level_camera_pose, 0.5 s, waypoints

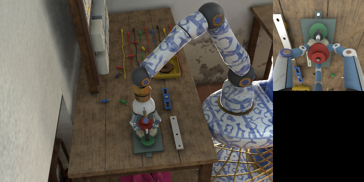R -41 955 853, 0 100 0, -90 0 44, 56, tips 0 -36 146, 31 17 146, -32 18 146. Base. Camera 1037, -6 67 74, 100 8 0
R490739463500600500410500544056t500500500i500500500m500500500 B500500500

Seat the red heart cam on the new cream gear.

R490739463500600500410500544041t500510497i487493496m513493496
